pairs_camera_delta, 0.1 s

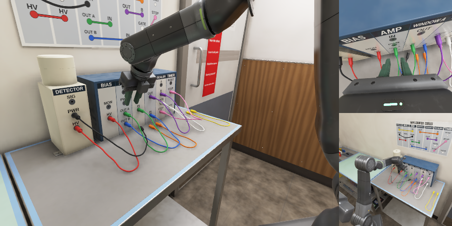R -139 -45 636, -36 67 65, 75 -20 63, 28. Base. Camera 345, 3 -93 -36

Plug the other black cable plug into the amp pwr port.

position x=+24 y=+19 z=+33 rotation rx=+0.3 ry=+1.5 rz=+0.3
